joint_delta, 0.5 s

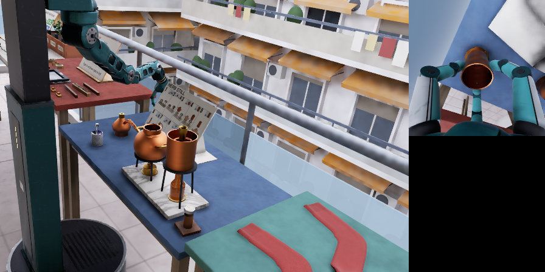R joints -27 47 47 -18 -57 -151, 629 246 89, 0 0 -100, -100 -5 0, 54, tips 0 -35 152, 31 18 152, -31 18 152. Torso joints 633. Base. Camera -466 -1399 822, 60 69 -41, 78 -62 11

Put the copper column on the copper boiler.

R495502567509433481484t500525490i468481483m532481483 B500500500
